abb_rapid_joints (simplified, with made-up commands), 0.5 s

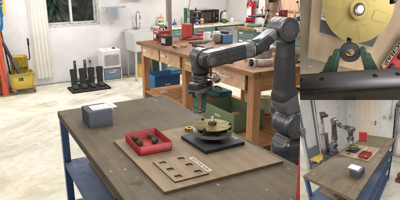R joints -1 15 82 0 82 -116, 481 -60 1217, 1 0 -100, 89 46 0, 44. Torso joints 527. Base. Camera 1196 1336 1705, -32 -91 -27, -94 34 -3
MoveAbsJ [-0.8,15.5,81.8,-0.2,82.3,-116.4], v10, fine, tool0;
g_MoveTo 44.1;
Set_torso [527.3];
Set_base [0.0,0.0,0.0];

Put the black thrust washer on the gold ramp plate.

MoveAbsJ [-12.2,13.1,83.3,0.1,83.6,-113.9], v200, fine, tool0;
g_MoveTo 34.2;
Set_base [0.0,-0.1,0.0];
